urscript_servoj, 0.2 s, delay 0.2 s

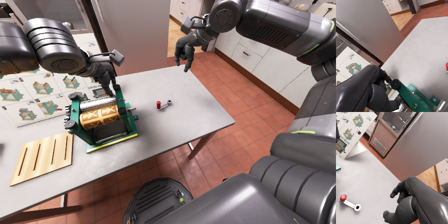R joints 138 64 -111 112 89 -69 40, 504 -274 1011, -1 0 -100, 99 16 -1, 21, tips 15 22 124, 15 72 125, 6 44 74, -10 40 66, -21 39 59. L joints 129 24 -111 104 81 -57 66, 525 14 955, -1 -1 -100, -94 34 0, 20, tips 14 -23 125, 15 -72 125, 6 -43 74, -10 -40 66, -21 -39 59. Torso joints 190. Base. Camera 142 -32 1264, 53 -29 -80, -40 -91 6
servoj([2.4145, 1.1139, -1.9375, 1.9494, 1.5451, -1.1956, 0.6910]) # right
rq_move(200) # right
set_thumb([0.015, 0.022, 0.124]) # right
set_index([0.015, 0.072, 0.125]) # right
set_middle([0.006, 0.044, 0.074]) # right
set_ring([-0.010, 0.040, 0.066]) # right
set_little([-0.021, 0.039, 0.059]) # right
servoj([2.2571, 0.4233, -1.9402, 1.8212, 1.4218, -0.9912, 1.1545]) # left
rq_move(203) # left
set_thumb([0.014, -0.023, 0.125]) # left
set_index([0.015, -0.072, 0.125]) # left
set_middle([0.006, -0.043, 0.074]) # left
set_ring([-0.010, -0.040, 0.066]) # left
set_little([-0.021, -0.039, 0.059]) # left
set_torso([0.190])
set_base([0.000, 0.000, 0.0000])

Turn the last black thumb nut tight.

servoj([2.4195, 1.1128, -1.9350, 1.9505, 1.5471, -1.2003, 0.6930]) # right
set_thumb([0.015, 0.021, 0.125]) # right
set_index([0.015, 0.071, 0.125]) # right
servoj([2.2651, 0.3052, -1.9608, 1.7126, 1.4197, -1.0710, 1.3309]) # left
rq_move(205) # left
set_thumb([0.015, -0.023, 0.124]) # left
set_index([0.015, -0.070, 0.126]) # left
set_torso([0.189])
set_base([0.000, 0.000, -0.0009])
